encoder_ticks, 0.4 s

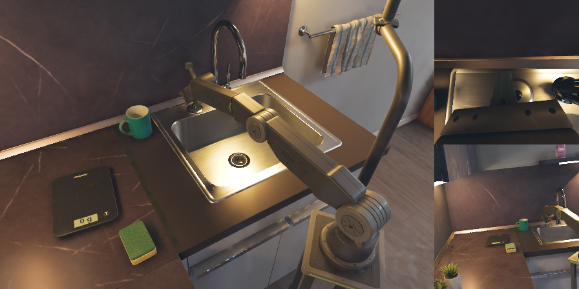R joints 31 74 27 0 35 0, 629 -432 216, 59 -36 -72, -52 -86 0, 0. Camera 166 493 899, 26 -70 -67, -94 -34 0
2399,2891,2354,2045,2449,2052,0

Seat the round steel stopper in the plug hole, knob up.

2409,2789,2510,2048,2406,2051,44
